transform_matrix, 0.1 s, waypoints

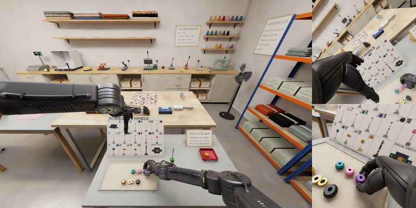R 507 58 20, -9 49 -87, 98 17 0, 22, tips 13 21 104, 20 56 105, 6 55 105, -8 34 55, -17 33 49. L 502 113 424, 0 0 -100, -100 0 0, 81, tips 13 10 103, 18 -89 104, 3 -90 105, -11 -90 102, -24 -88 86. Base. Camera 145 -1 735, 86 -2 -51, -2 -100 0
right matrix: -0.149 0.985 -0.089 0.507 0.853 0.174 0.492 0.058 0.500 -0.002 -0.866 0.020; gripper: 0.022; thumb: 0.013 0.021 0.104; index: 0.020 0.056 0.105; middle: 0.006 0.055 0.105; ring: -0.008 0.034 0.055; little: -0.017 0.033 0.049
left matrix: 0.001 -1.000 -0.003 0.502 -1.000 -0.001 0.000 0.113 0.000 0.003 -1.000 0.424; gripper: 0.081; thumb: 0.013 0.010 0.103; index: 0.018 -0.089 0.104; middle: 0.003 -0.090 0.105; ring: -0.011 -0.090 0.102; little: -0.024 -0.088 0.086
base: 0.000 0.000 0.000

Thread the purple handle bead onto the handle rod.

right matrix: -0.150 0.985 -0.084 0.507 0.853 0.172 0.492 0.058 0.499 0.002 -0.866 0.027; gripper: 0.005; thumb: 0.014 0.036 0.100; index: 0.019 0.050 0.104; middle: 0.005 0.049 0.103; ring: -0.008 0.034 0.053; little: -0.018 0.033 0.048
left matrix: 0.002 -1.000 -0.002 0.502 -1.000 -0.002 0.000 0.113 0.000 0.002 -1.000 0.424
base: 0.001 0.000 0.000
